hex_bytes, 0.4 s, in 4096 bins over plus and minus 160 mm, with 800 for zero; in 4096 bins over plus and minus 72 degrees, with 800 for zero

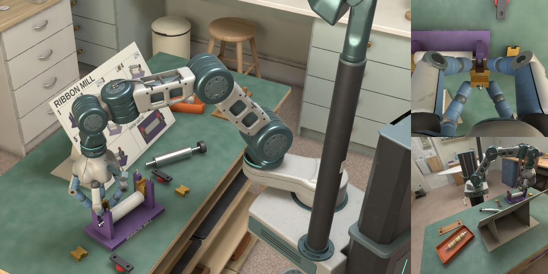R -243 962 1040, 0 100 0, -100 0 -10, 38, tips 0 -28 157, 29 0 157, 0 29 157, -29 0 156. Base. Camera 1090, 1 59 81, 100 -2 0

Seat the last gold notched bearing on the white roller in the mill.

7FF7FA869800800800DA0800800800800800800800800800800800800800800800
